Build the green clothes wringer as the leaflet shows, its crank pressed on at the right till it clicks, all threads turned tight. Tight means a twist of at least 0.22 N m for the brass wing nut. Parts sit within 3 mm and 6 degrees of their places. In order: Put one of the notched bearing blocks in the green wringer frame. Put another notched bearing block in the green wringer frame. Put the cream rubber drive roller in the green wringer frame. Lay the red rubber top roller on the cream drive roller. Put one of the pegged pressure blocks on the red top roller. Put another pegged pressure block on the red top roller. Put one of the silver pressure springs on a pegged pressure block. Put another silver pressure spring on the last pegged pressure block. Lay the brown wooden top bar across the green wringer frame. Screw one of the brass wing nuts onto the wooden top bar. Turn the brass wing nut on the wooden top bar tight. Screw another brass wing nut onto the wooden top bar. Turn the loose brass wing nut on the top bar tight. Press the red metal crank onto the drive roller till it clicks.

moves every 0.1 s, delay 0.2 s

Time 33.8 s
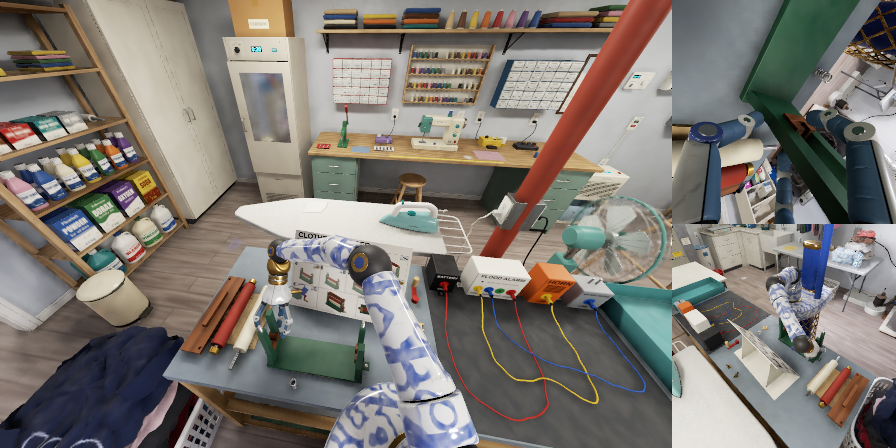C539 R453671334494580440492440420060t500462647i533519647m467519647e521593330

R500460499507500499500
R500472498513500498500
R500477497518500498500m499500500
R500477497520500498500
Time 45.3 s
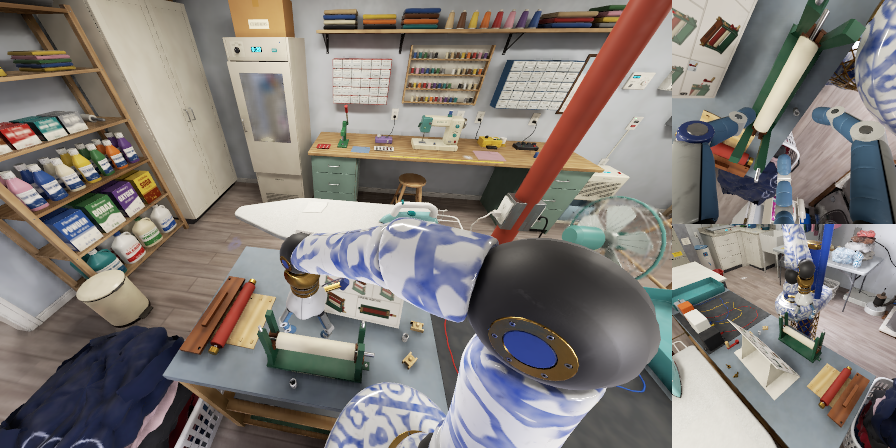C539 R485635319500600500486500401073t500455647i539522647m461523647e539534271

B497504500
B493509500
B489513500
B486518500
B483522500
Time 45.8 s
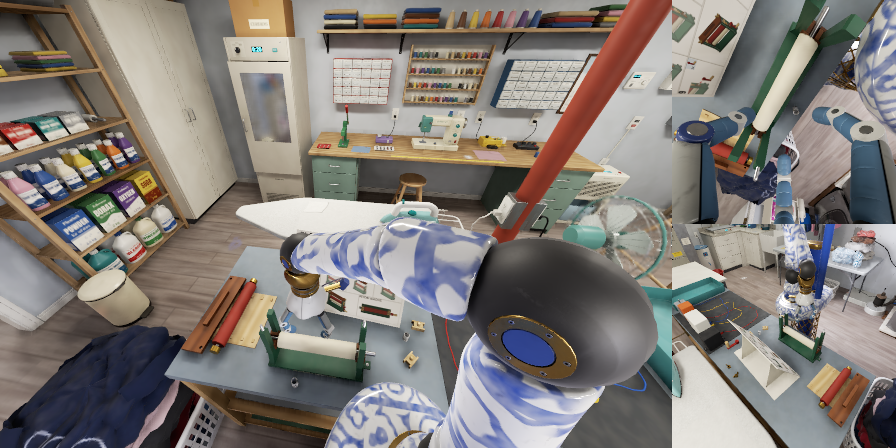C539 R485635319500600500486500401073t500455647i539522647m461523647e538534270

B480526500
B478528500
B476531500
B474533500
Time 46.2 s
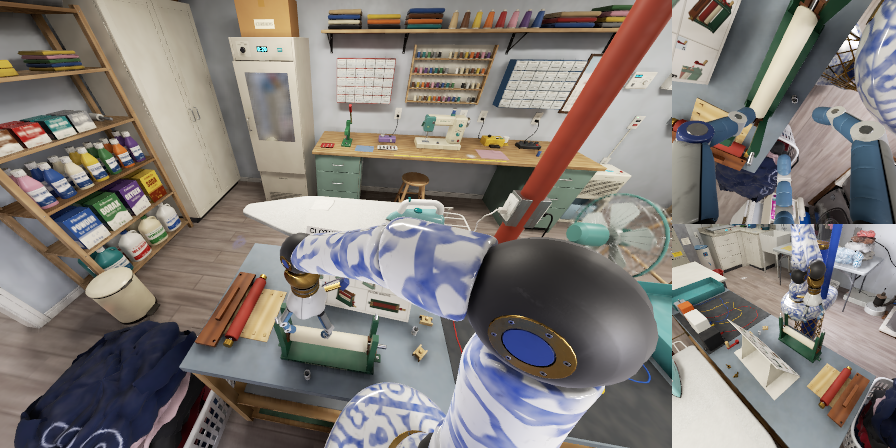C539 R485635319500600500486500401073t500455647i539522647m461523647e539534271

B473534500
B473535500
B473535500
B473535500
